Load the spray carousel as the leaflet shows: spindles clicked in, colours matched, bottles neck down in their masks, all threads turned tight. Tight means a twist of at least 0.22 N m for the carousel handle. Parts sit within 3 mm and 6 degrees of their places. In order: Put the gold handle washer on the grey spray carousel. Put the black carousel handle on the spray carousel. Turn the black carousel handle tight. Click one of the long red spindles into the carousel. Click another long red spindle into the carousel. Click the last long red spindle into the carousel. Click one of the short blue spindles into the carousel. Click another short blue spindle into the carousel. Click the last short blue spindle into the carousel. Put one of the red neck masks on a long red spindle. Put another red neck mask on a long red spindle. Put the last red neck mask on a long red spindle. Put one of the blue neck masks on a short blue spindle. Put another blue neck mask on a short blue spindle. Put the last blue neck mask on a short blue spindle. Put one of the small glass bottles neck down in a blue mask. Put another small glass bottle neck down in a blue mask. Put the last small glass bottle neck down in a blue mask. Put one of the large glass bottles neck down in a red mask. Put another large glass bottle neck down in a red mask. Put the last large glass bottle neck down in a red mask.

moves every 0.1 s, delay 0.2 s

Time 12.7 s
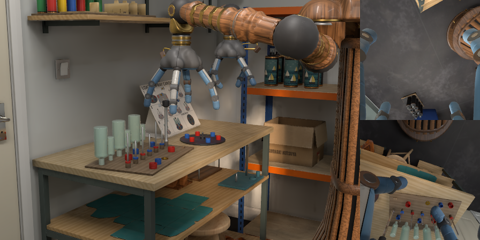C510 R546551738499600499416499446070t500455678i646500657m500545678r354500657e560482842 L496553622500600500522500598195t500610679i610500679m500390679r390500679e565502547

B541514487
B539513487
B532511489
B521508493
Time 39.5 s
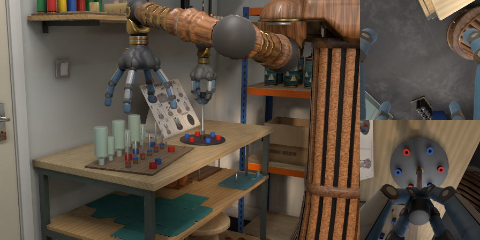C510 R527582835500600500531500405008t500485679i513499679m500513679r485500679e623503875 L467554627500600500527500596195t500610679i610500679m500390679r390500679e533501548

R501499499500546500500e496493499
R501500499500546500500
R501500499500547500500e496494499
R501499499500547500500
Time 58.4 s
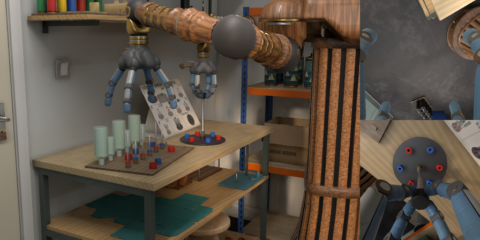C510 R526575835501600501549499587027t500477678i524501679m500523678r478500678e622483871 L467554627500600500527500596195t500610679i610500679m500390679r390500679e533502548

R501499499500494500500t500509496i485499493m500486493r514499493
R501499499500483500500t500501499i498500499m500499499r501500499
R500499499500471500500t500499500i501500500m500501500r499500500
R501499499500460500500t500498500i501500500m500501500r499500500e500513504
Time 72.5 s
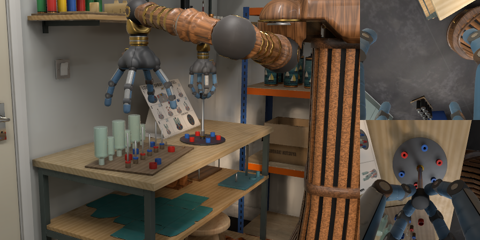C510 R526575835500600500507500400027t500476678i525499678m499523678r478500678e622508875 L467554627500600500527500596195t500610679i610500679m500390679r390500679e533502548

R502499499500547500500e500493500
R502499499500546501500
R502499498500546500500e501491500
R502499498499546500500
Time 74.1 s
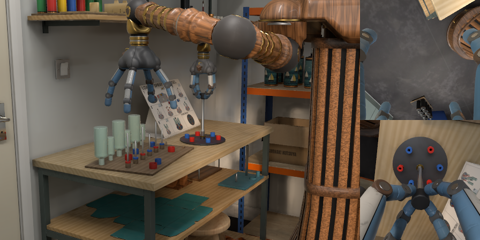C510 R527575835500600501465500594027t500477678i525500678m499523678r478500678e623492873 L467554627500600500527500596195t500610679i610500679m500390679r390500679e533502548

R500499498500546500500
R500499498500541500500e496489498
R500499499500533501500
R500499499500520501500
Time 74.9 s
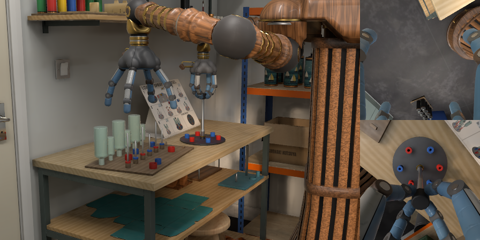C510 R527575835501600500549499587027t500477678i525500678m499523678r478500678e622486872 L467554627500600500527500596195t500610679i610500679m500390679r390500679e533501548

R500499499500490501500t500507496i490500495m501489494r509500495
R500499499500478501500t500500499i500501500m499500500r499500500e500503501
R500499499500467500500t500499500i501500500m500501500
R500499499500458500500t500498500i502499500m501501500r499500500
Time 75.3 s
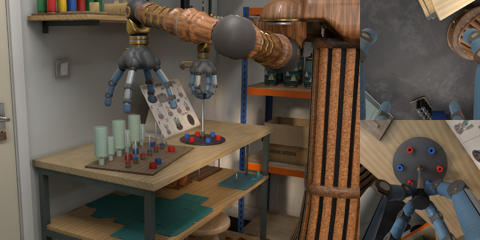C510 R527575835500600500535500594029t500476678i525501678m498524679r477500678e622487872 L467554627500600500527500596195t500610679i610500679m500390679r390500679e533502548

R500499499500454500500t500498500i502499500m502501500r499500500e498512503
R501500500500453500500t500496500i504500500m501502499r497501499
R501500500500452500500t500495500i504500500m502506499r493501499e499512503
R501500499500453500500t500495501m501507500r493501500
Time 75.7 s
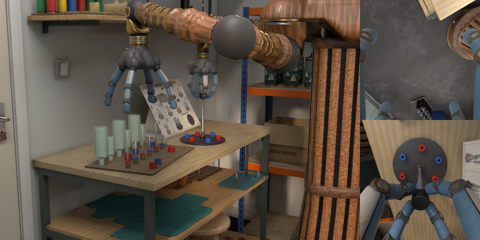C510 R526575835500600501470499595034t500473678i528500678m499527679r474499679e623491873 L467554627500600500527500596195t500610679i610500679m500390679r390500679e533502548

R501499499500454500500i503500501m501504501e498510502
R501499500500453500500r498500501
R501499500500453500500e499510502
R501500500500454500500
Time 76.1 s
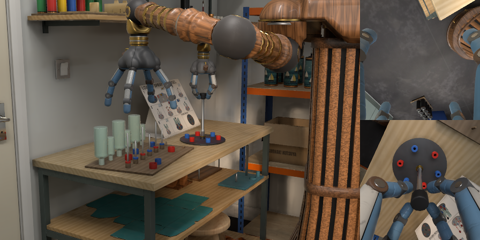C510 R526575835500600500414499552044t500468679i532500679m500533679r467500679e623497874 L467554627500600500527500596195t500610679i610500679m500390679r390500679e533502548

R501500500500454500500e496508501
R501500500500454500500
R501499500500454500500e496508501
R501499499500453500500
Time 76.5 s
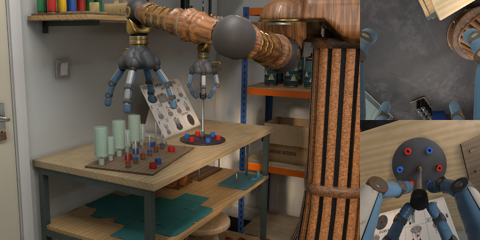C510 R526575835499600500401499484044t500468679i532500679m500532679r467500679e624501875 L467554627500600500527500596195t500610679i610500679m500390679r390500679e533502548

R501499499501453500500e496507501
R502500500501454500500
R501500500500454500500e497507501
R501500500500454500500
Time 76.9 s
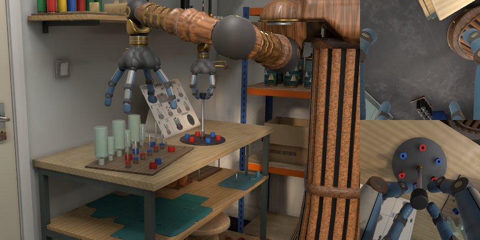C510 R526575835500600500436500423044t500468679i532500679m500532679r467500679e623504875 L467554627500600500527500596195t500610679i610500679m500390679r390500679e533502548

R501499500500453500500e497506501
R501499499500453500500
R501499499500454500500
R501500500500454500500e498505501
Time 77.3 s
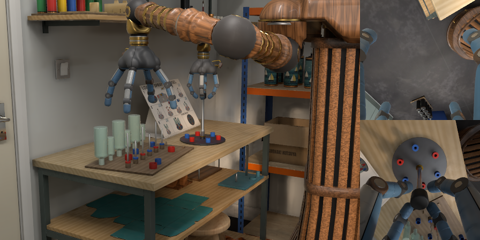C510 R526575835500600499503499400044t500468679i532500679m500532679r467500679e623508875 L467554627500600500527500596195t500610679i610500679m500390679r390500679e533501548

R501500500500454500500
R501499500501454500500
R501499500500453501500e497506500
R501499499500453500500
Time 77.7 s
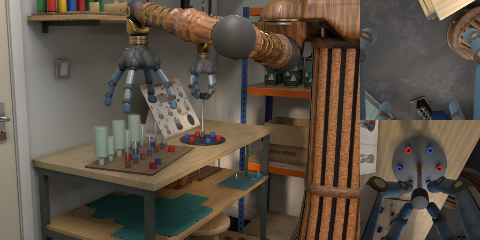C510 R526575835501600500567499426044t500468679i532500679m500532679r467500679e622511876 L467554627500600500527500596195t500610679i610500679m500390679r390500679e533502548

R501500499500457500500
R501500499500464500500e499504501
R501499500500474500500
R501499500500487500500
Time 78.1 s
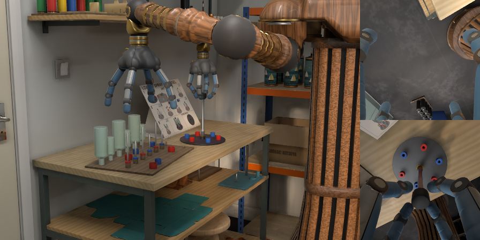C510 R526575835501600500598499481044t500468679i532500679m500532679r467500679e622513876 L467554627500600500527500596195t500610679i610500679m500390679r390500679e533501548

hold
hold
Rt500502500i498500500m500497500r502500500
Rt500505500i495500500m500494500r505500500
Rm500494500
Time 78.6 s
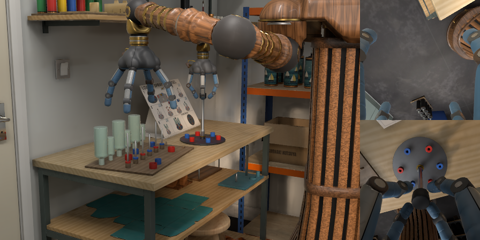C510 R526575835501600500600499492044t500468679i532500679m500532679r467500679e622513876 L467554627500600500527500596195t500610679i610500679m500390679r390500679e533501548

Rt500505500i494500500m500494499r505500500
Rt500505500i494500500m500493499r505500500
Rt500505500i499500500r505500500
Rt500500499m500499500r506500500
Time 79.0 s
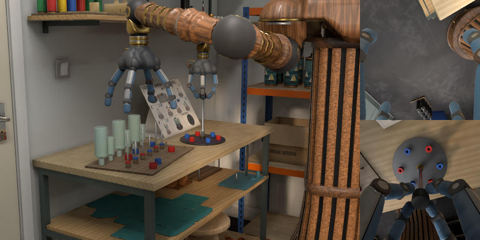C510 R526575835501600500600499492032t500474679i527500679m500526679r472500679e622513876 L467554627500600500527500596195t500610679i610500679m500390679r390500679e533501548

Rt500499499m500500499r506500500
Rt500503499i496500498m500496498r503500499
Rt500511496i486500493m500486493r511500493
R501500500500501500500t500515493i479500489m500478489r519500488
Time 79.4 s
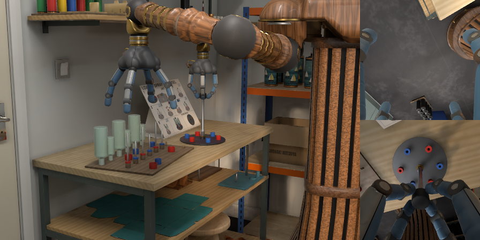C510 R526575835501600500600499492031t500474679i527500680m500525679r477500680e622513876 L467554627500600500527500596195t500610679i610500679m500390679r390500679e533501548

R501499500500511500500t500514493
R502499500500524501500i480500490m500479489
R502499500500536501500t500515492i478500489m500478488r519499489e500493499
R501499500500544500500t500517491i476500487m500475486r522499487
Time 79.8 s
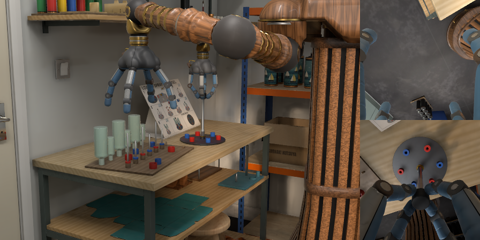C510 R526575835500600500597500475027t500477679i525500679m500524679r478501678e622513876 L467554627500600500527500596195t500610679i610500679m500390679r390500679e533501548

R501499500500547500500t500519490i474501486m500473485r524500486
R502499500500547500500i473501485m500473484r525500485e500494500
R502499499500548500500
R502499499500548500500e497492499
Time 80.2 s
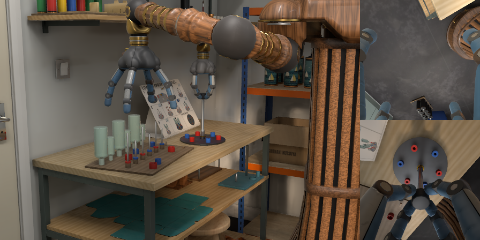C510 R526575835500600500558500419027t500477679i525500679m500523679r478500678e623510876 L467554627500600500527500596195t500610679i610500679m500390679r390500679e533501548

R502499499500547500500
R502499499499545500500e498493499
R502499499499542500500
R502499498500536500500
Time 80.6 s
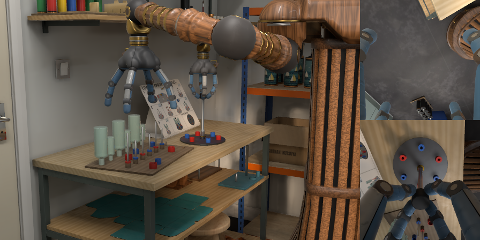C510 R526575835500600500491500400027t500477679i525500679m500523679r478500678e623507875 L467554627500600500527500596195t500610679i610500679m500390679r390500679e533502548

R502499498500530500500
R502499498500524500500t500519489i474501485m499473484r524499486e498496500
R502499498500520500500
R502499498499519500500
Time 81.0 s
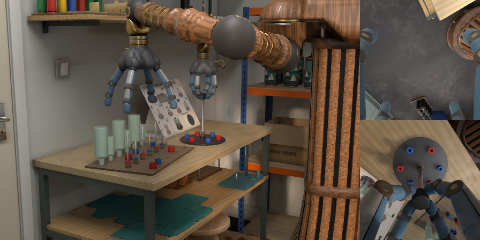C510 R526575835500600500446500416027t500477679i525499679m501523679r478501678e623505875 L467554627500600500527500596195t500610679i610500679m500390679r390500679e533502548

R502499498499518500500e500496500
R502499498500513500500i474504485m497473484r524497486
R502499497500509500500
R502498497500507500500t500519489i474506485m495473484r523495486
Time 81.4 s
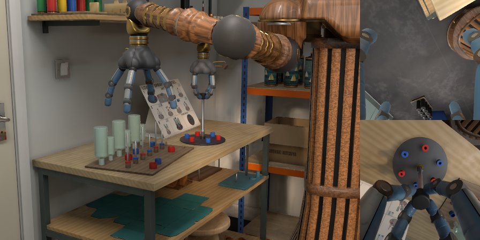C510 R526575836500600500427500431026t500477679i525497679m502523679r478503678e623504875 L467554627500600500527500596195t500610679i610500679m500390679r390500679e533502548

R502498498500506500500
R501499499500498500500
Ri474507485m494473484r523494486
hold
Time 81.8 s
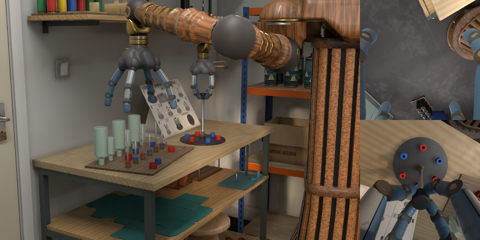C510 R526575836500600500424500435026t500477678i525498679m502523679r478502678e623504875 L467554627500600500527500596195t500610679i610500679m500390679r390500679e533502548

hold
Ri475508486m494473484r523494487
hold
hold
Rt500520489r523493487
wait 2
Ri475509486m493473484r523492487
R501499499500502500500
R501499499500505500500
R501499499500507500500
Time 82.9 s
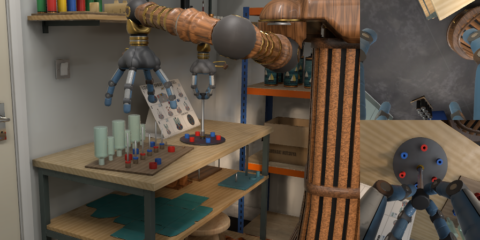C510 R526575836500600500425500434026t500477679i524499679m501523679r478502678e623504875 L467554627500600500527500596195t500610679i610500679m500390679r390500679e533502548

R501499499500508500500i475510486
R501499499500507500500
Ri475511486m492472484r523491487
hold
